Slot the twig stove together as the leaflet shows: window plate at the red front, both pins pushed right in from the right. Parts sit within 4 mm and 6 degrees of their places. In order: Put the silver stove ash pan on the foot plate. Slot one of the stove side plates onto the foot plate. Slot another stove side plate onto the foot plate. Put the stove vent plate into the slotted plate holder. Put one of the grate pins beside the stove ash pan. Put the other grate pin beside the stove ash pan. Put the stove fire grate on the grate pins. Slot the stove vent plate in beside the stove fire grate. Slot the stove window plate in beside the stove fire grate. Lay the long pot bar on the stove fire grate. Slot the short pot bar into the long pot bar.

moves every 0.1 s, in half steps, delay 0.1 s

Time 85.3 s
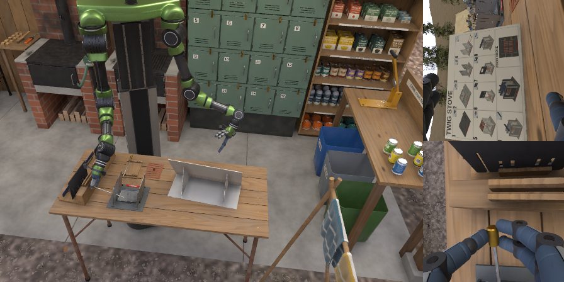C540 R342868582468594487506516599008t500487644i512511646m488512646e344794688 L522853669441524423514597519126t500575645i512426647m488426647e473791726

R523528500497500477500
R523526500498500480500
R524524498498500480500
R526522499498500480500
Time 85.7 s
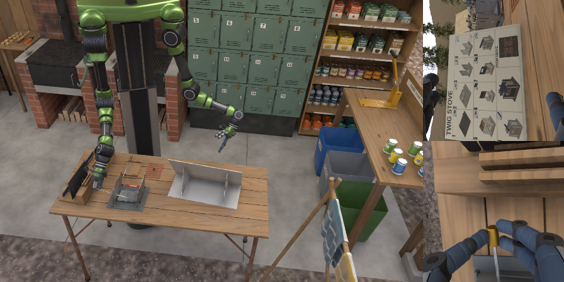C540 R346873582479597486508516598008t500487644i512511646m488512646e344794687 L522853669441524423514597519126t500575645i512426647m488426647e473791726

R527522497497500477500
R527520497497500477500
R527518497497500477500
R529516498498500480500
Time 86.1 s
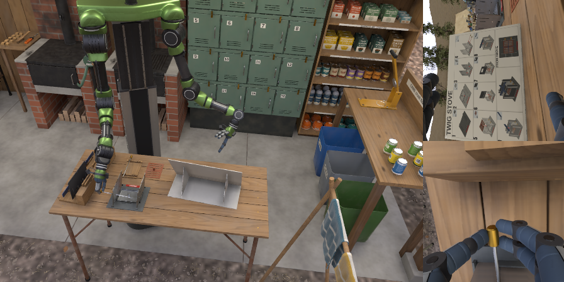C540 R350876581488598484510517598008t500487644i512511646m488512646e344794687 L522853669441524423514597519126t500575645i512426647m488426647e473791726

R531512499498500480500
R531510499498500483500
R523506500
hold
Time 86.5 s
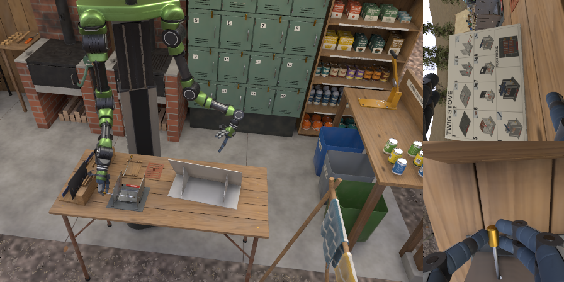C540 R355878581498599483512517598008t500487644i512511646m488512646e344794686 L522853669441524423514597519126t500575645i512426647m488426647e473791726

hold
hold
hold
R502500501
R506500501500498500500
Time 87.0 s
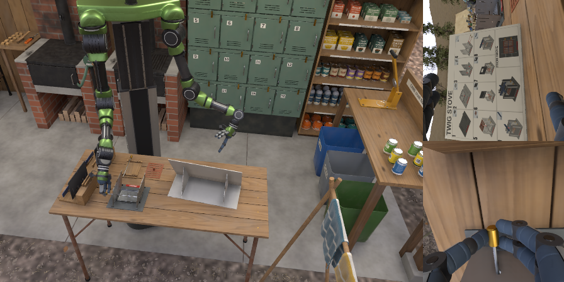C540 R357879580501599483512517598008t500487644i512511646m488512646e344794686 L522853669441524423514597519126t500575645i512426647m488426647e473791726

R511500502
R515498502
R518498501
R519498499
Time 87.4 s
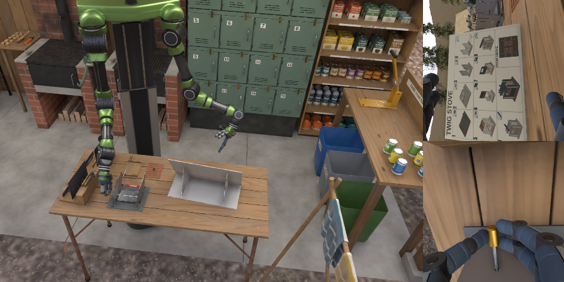C540 R359879580501599483511516598008t500487644i512511646m488512646e345794685 L522853669441524423514597519126t500575645i512426647m488426647e473791726

R522498499
R524498498
R524498498
R524500498t500519491i500481492m500479489
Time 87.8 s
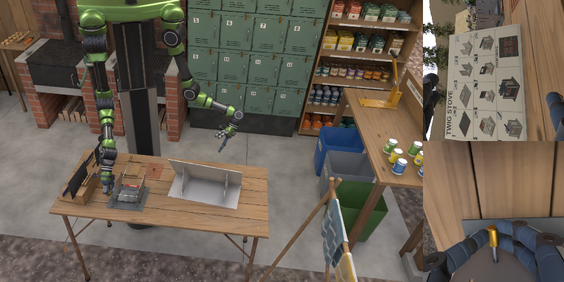C540 R363879580501599483511516598008t500487644i512511646m488512646e345794685 L522853669441524423514597519126t500575645i512426647m488426647e473791726

hold
hold
R502498501
hold
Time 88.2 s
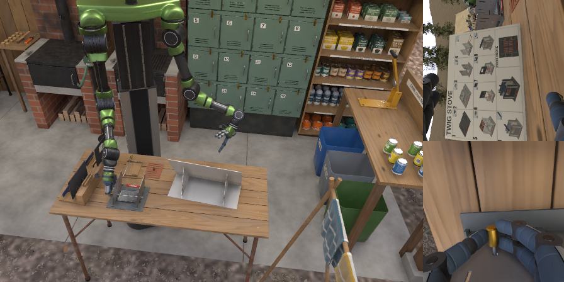C540 R366879580501599483511516598008t500487644i512511646m488511646e346794683 L522853669441524423514597519126t500575645i512426647m488426647e473791726

hold
Rt500510496i500491496m500489495
Rt500501500i500499500m500499500
Rt500499500i500502500m500502500
Rt500498500i500503500m500503500
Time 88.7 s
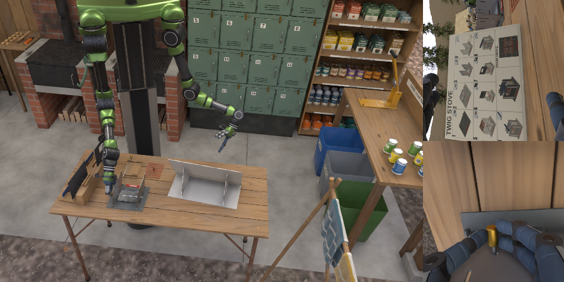C540 R366879580501599483511516598011t500485645i512512647m488513647e346794683 L522853669441524423514597519126t500575645i512426647m488426647e473791726

Rt500497500i500504500m500503500
Rt500491500i500510500m500509500
Rt500490500i500510500m500509500
Rt500494501
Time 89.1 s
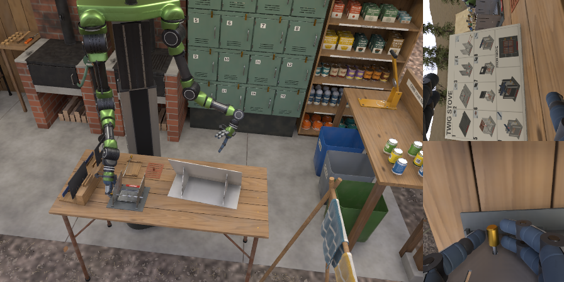C540 R366879580501599483511516598021t500480645i512518646m488518646e346794683 L522853669441524423514597519126t500575645i512426647m488426647e473791726

Rm500504500
hold
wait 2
R492500502t500499500
R480500502
